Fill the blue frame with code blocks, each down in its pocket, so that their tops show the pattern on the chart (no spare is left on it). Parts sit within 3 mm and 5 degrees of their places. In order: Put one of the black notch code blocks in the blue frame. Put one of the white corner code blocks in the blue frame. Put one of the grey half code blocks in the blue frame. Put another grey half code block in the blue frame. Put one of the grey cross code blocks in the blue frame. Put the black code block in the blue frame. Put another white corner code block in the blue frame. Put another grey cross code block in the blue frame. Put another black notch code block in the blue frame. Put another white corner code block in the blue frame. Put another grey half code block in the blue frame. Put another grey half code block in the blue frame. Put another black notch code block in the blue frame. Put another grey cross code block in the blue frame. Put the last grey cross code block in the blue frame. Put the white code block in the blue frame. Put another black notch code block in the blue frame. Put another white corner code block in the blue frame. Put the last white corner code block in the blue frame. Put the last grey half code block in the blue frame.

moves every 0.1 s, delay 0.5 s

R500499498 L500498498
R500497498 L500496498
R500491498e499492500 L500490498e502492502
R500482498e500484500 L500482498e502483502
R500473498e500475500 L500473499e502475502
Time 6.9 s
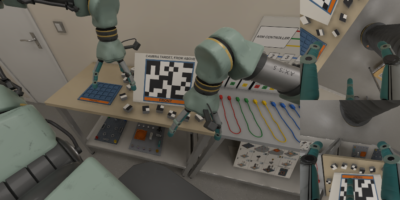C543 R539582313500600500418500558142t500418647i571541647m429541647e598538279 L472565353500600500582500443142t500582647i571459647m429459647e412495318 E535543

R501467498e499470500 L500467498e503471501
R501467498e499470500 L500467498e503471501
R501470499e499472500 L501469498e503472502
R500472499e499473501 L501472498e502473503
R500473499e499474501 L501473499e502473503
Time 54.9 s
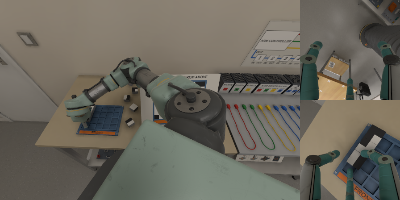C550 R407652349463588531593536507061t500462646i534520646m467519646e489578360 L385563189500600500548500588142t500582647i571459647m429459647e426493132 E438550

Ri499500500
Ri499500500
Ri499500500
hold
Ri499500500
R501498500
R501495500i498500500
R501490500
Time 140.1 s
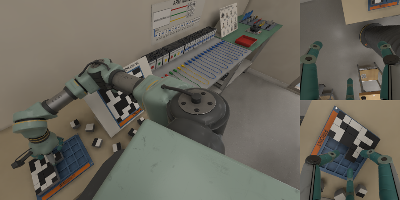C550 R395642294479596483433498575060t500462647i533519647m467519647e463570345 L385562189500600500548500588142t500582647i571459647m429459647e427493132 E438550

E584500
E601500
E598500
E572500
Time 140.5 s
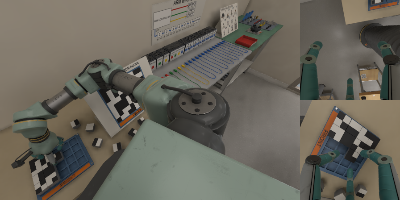C550 R396642295479596483434498575060t500462647i533519647m467519647e464570345 L385562190500600500549500587142t500582647i571459647m429459647e426493133 E439550

hold
hold
hold
hold
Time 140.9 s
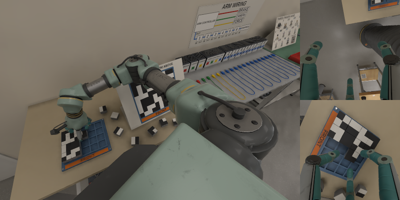C550 R422642326475596491462498592060t500462647i533519647m467519647e503570352 L377562230500600500575500567142t500582647i571459647m429459647e398493163 E458550

hold
hold
R503499499
R510498498500501499500
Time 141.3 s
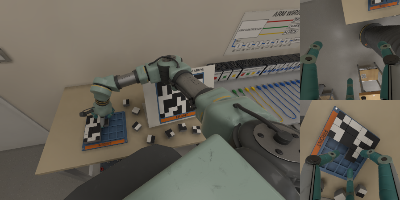C550 R441642340473596496480498598060t500462647i533519647m467519647e525570350 L379562254500600500586500551142t500582647i571459647m429459647e386493185 E469550

R519497497500503497500
R531496495499505496500
R542495493499507494500
R554495492499508492500
R564495491500510491500
R572495491500512490500
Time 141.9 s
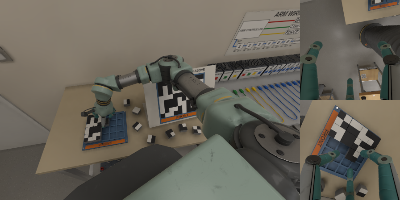C550 R443642340474597496481499598060t500462647i533519647m467519647e526570350 L379562255500600500586500551142t500582647i571459647m429459647e386493185 E469550

R578495491500513489500
R580496492500513488500
R582497492500513488500
R582498494500513491500
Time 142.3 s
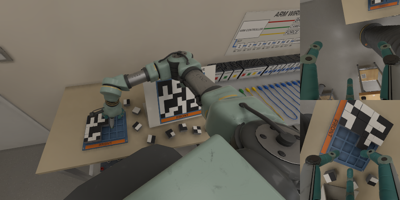C550 R458641338481598498489500599060t500462647i533519647m467519647e535567352 L379562255500600500586500551142t500582647i571459647m429459647e386493185 E469550

R583498495500513495500
R583500496500513498500
R583500497500513499500
R583501498499513499500
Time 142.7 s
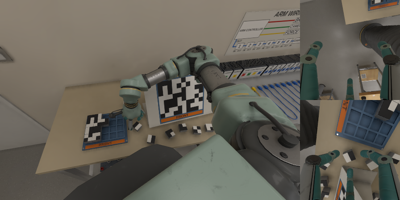C550 R484640335493600500505500600060t500462647i533519647m467519647e551563354 L379562255500600500586500551142t500582647i571459647m429459647e386493185 E469550

R583502500500513499500
R582503501500514499500
R582504502500513500500
R582505503500513500500
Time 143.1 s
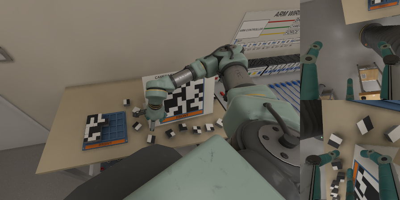C550 R513640333499600500521500598060t500462647i533519647m467519647e575560350 L379562255500600500586500551142t500582647i571459647m429459647e386493185 E469550

R582505505500513500500
R582506506500514499500
R581507507500513499500
R576507508500513499500
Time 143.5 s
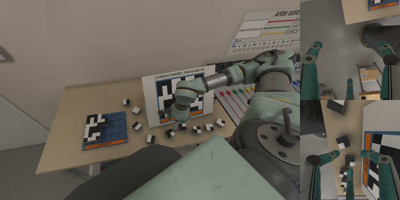C550 R541641333500600500536500593060t500462647i533519647m467519647e604557335 L379562255500600500586500551142t500582647i571459647m429459647e385493185 E469550

R569507508500511500500e520490460
R559506508500510500500e514495469
R550505507501508500500
R540504505501507500500
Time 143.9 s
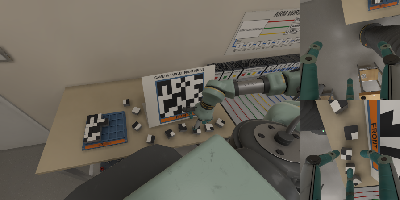C550 R570643335500600500551500586060t500462647i533519647m467519647e625551313 L379562255500600500586500551142t500582647i571459647m429459647e385493186 E469550

R531503503500505500500
R521502502500503499500
R513501501500502499500
R507500501
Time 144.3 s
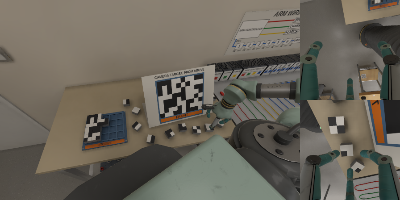C550 R593646338499600500562501579060t500462647i533519647m467519647e633547297 L379562255500600500586500551142t500582647i571459647m429459647e385493186 E469550

R504499500
hold
hold
hold
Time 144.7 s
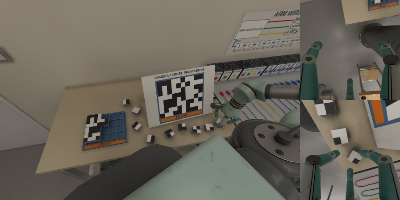C550 R604648340500600500566500575060t500462647i533519647m467519647e634546292 L379562255500600500586500551142t500582647i571459647m429459647e385493186 E469550

R499504498500501500500
R498510498
R498516499
R499517499
R500515499t500504499i495497499m505497499
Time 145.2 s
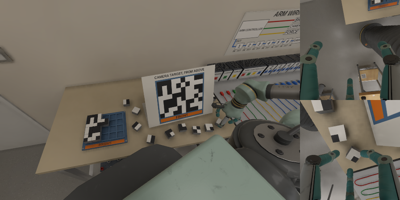C550 R605648340500600500567500575060t500462647i533519647m467519647e635546292 L379562255500600500586500551142t500582647i571459647m429459647e385493186 E469550

R500511499t500503500i497498500m503498500
R500506499t500501500i499499500m501499500
R500503499t500504499i496497499m504497499
Rt500505500i496498500m504498500
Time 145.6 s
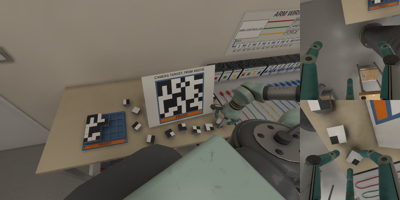C550 R605652340500600500567500574060t500462647i533519647m467519647e634547294 L379562255500600500586500551142t500582647i571459647m429459647e385493186 E469550

hold
R501499500t500503501i497499501m503498501
Rt500504500i501501500m499500500
R501496500t500502499i496498499m503498499
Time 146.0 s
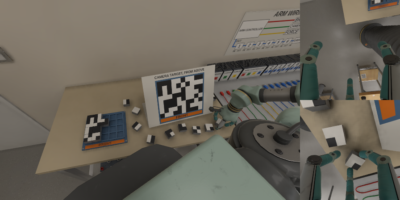C550 R605656340500600500567500574054t500465646i530517646m470518646e633548297 L379562255500600500586500551142t500582647i571459647m429459647e385493186 E469550

R500492500t500502499i495497498m505498498
R500483499t500503499i493496498m507497498
R500475499e507496483
R500469499
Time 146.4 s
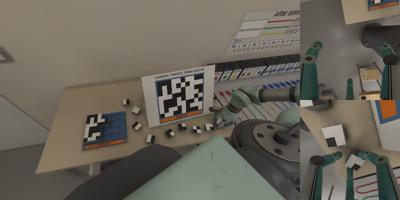C550 R605656340500600500567500574045t500470647i527515647m473515647e633548298 L379562255500600500586500551142t500582647i571459647m429459647e385493186 E469550

R500469499
R500477498
hold
hold
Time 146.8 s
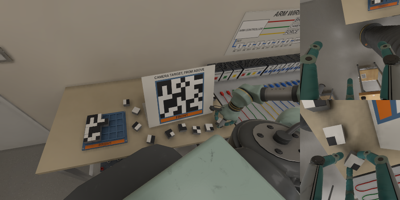C550 R605653340500600500567500574041t500474645i526513646m474514646e633548296 L379562255500600500586500551142t500582647i571459647m429459647e385493186 E469550

hold
hold
hold
R492497498500499500500
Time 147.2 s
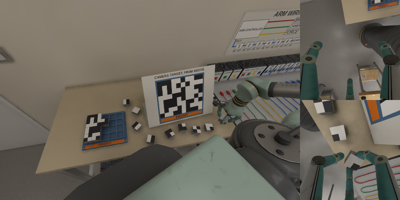C550 R605644340500600500567500574040t500475645i526513646m474513646e635546290 L379562255500600500586500551142t500582647i571459647m429459647e385493186 E469550

R482496498500497500500
R469495497501495500500
R459494496501493500500
R447493494500492500500
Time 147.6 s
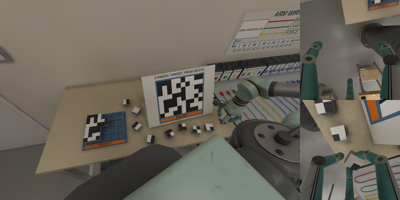C550 R605644340500600500567500574040t500475645i526513646m474513646e635545290 L379562255500600500586500551142t500582647i571459647m429459647e385493186 E469550

R437492493500490500500
R429492491500489500500
R424492490500488500500
R422492490500488500500
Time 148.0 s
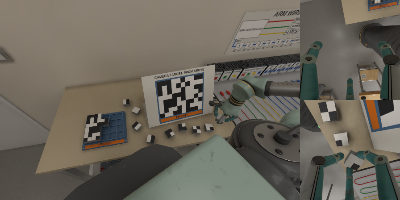C550 R598643340500600500564500577040t500475645i526513646m474513646e634546292 L379562255500600500586500551142t500582647i571459647m429459647e385493186 E469550

R421493490500487501500
R420494489500487501500e447517564
R420495489500487501500e437516564
R420495489500487500500e428515562
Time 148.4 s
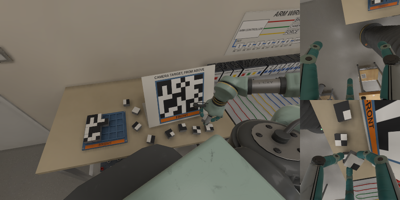C550 R577641338500600500555500584040t500475645i526513646m474513646e630548303 L379562255500600500586500551142t500582647i571459647m429459647e385493186 E469550

R421497489500487500500e422516555
R420498489500487500500
R420499491500488500500
R420499492500488501500
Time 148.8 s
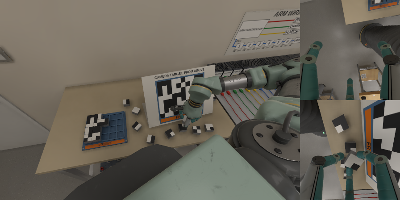C550 R549639335500600500541500591040t500475645i526513646m474513646e617555323 L379562255500600500586500551142t500582647i571459647m429459647e385493186 E469550

R421500492500487502500
R421500493499487505500
R422502494499487509500
R422503496498488512500
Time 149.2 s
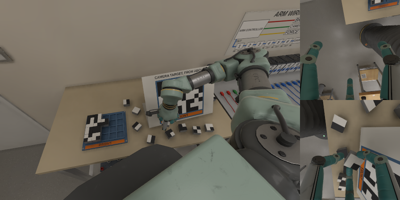C550 R521639332500600500526500596040t500475645i526513646m474513646e591560344 L379562255500600500586500551142t500582647i571459647m429459647e385493185 E469550

R423504498498487514500
R428504500498488513500
R434504501499489512500
R443504502500491511500
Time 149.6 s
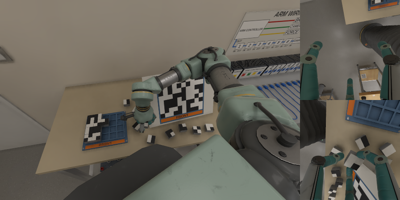C550 R493639330498600499512501599040t500475645i526513646m474513646e562564353 L379563255500600500586500551142t500582647i571459647m429459647e386493185 E469550

R452503503500492510500
R464503503500494508500
R473502503500496506500
R482501502500497504500
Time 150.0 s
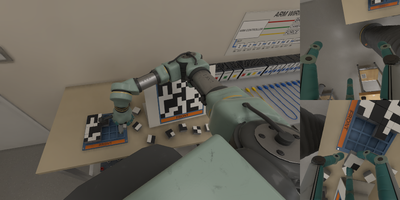C550 R466641329484599495496504600040t500475645i526513646m474513646e543568353 L379563255500600500586500551142t500582647i571459647m429459647e386493185 E469550

R489500501500498503500
R494499500
hold
R500499500
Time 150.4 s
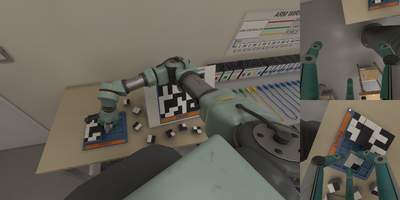C550 R449642330474596493487504599040t500475645i526513646m474513646e533572351 L379563255500600500586500551142t500582647i571459647m429459647e386493185 E469550

R501499500
hold
hold
hold
